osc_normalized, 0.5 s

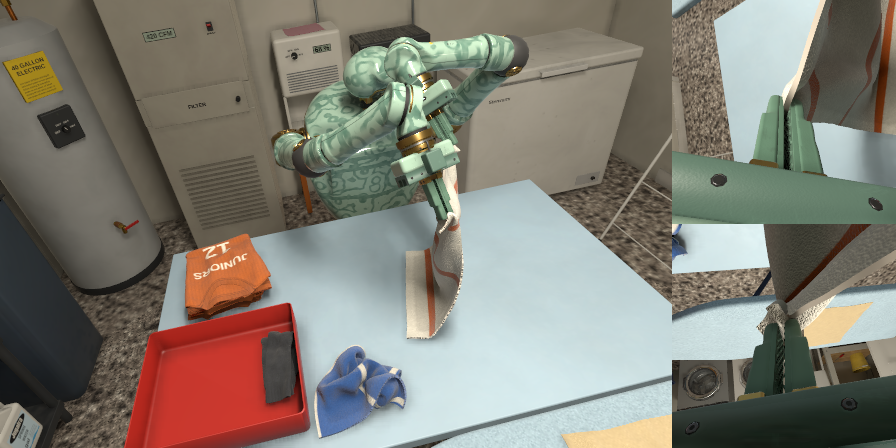R 712 10 1119, 53 20 -82, -28 96 5, 4. L 511 104 1151, 59 30 -75, -35 -74 -58, 3. Base. Camera 1304 -243 1584, -80 7 -60, 18 98 -12

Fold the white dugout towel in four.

[0.136, 0.267, -0.299, 0.024, -0.116, 0.168, 1.00, 0.138, 0.277, -0.304, -0.032, 0.145, 0.082, 0.92, 0.000, 0.000, 0.000]
